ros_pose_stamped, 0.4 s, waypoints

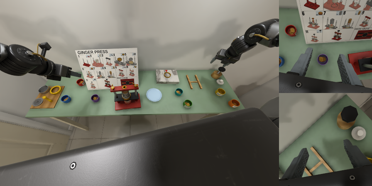R 522 -693 182, 32 -28 -91, -65 -76 0, 74. L 529 255 278, 48 -22 -85, -42 -91 0, 53. Base. Camera 117 -15 649, 51 -11 -85, -21 -98 0
right_pose: {position: {x: 0.5217, y: -0.6930, z: 0.1821}, orientation: {x: 0.916, y: -0.337, z: 0.203, w: 0.076}}
right_gripper: {position: 0.0736}
left_pose: {position: {x: 0.5289, y: 0.2553, z: 0.2782}, orientation: {x: 0.938, y: -0.208, z: 0.270, w: 0.059}}
left_gripper: {position: 0.0530}
base: {forward: 0.0000, left: 0.0000, turn_left: 0.000}

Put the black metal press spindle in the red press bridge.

right_pose: {position: {x: 0.5361, y: -0.8170, z: 0.1591}, orientation: {x: 0.905, y: -0.340, z: 0.241, w: 0.090}}
left_pose: {position: {x: 0.5289, y: 0.2555, z: 0.2778}, orientation: {x: 0.939, y: -0.208, z: 0.269, w: 0.059}}
base: {forward: -0.0001, left: 0.0000, turn_left: 0.000}
